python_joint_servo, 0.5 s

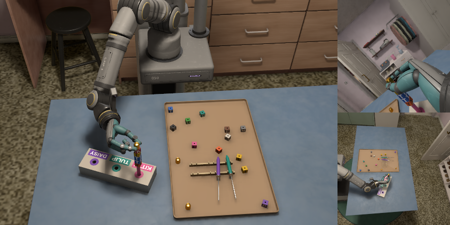R joints 30 47 1 86 -63 -61 129, 653 -121 1012, 51 86 -3, 86 -51 0, 2, tips 13 29 105, 13 51 106, 5 36 62. Torso joints 515. Base. Camera 1356 -87 1852, -70 6 -71, 8 100 0
arm.servo_j([0.525, 0.827, 0.016, 1.498, -1.100, -1.070, 2.253])
arm.gripper.move(0.002)
arm.move_thumb(0.013, 0.029, 0.105)
arm.move_index(0.013, 0.051, 0.106)
arm.move_middle(0.005, 0.036, 0.062)
torso.move(0.515)
base.move(0.000, 0.000, 0.000)

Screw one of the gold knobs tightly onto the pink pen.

arm.servo_j([0.525, 0.827, 0.016, 1.498, -1.099, -1.070, 2.253])
arm.gripper.move(0.000)
arm.move_thumb(0.017, 0.060, 0.087)
arm.move_index(0.020, 0.017, 0.086)
arm.move_middle(0.005, 0.037, 0.056)
